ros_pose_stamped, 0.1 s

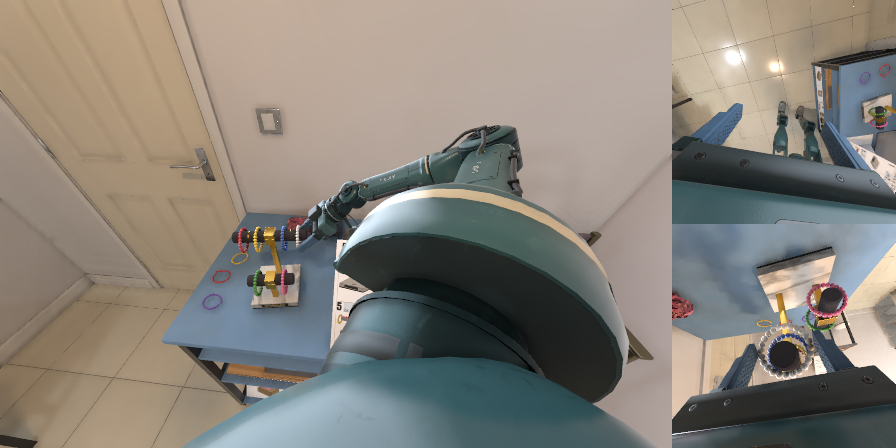R 414 -447 180, 59 41 -70, -57 82 0, 77. L 527 218 500, 0 0 -100, 0 -100 0, 110. Base. Head -59 40. Camera 73 -73 644, 39 -66 -64, -86 -51 0
right_pose: {position: {x: 0.4138, y: -0.4474, z: 0.1799}, orientation: {x: -0.272, y: 0.881, z: 0.116, w: 0.370}}
right_gripper: {position: 0.0766}
left_pose: {position: {x: 0.5269, y: 0.2179, z: 0.5003}, orientation: {x: -1.000, y: -0.001, z: 0.000, w: 0.000}}
left_gripper: {position: 0.1100}
base: {forward: 0.0000, left: 0.0000, turn_left: 0.000}
head: {pan: -1.034, tilt: 0.691}

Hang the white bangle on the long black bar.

right_pose: {position: {x: 0.4136, y: -0.4475, z: 0.1799}, orientation: {x: -0.272, y: 0.881, z: 0.116, w: 0.370}}
right_gripper: {position: 0.0956}
left_pose: {position: {x: 0.5269, y: 0.2178, z: 0.5002}, orientation: {x: -1.000, y: -0.001, z: 0.000, w: 0.000}}
base: {forward: 0.0000, left: -0.0001, turn_left: 0.000}
head: {pan: -1.031, tilt: 0.691}
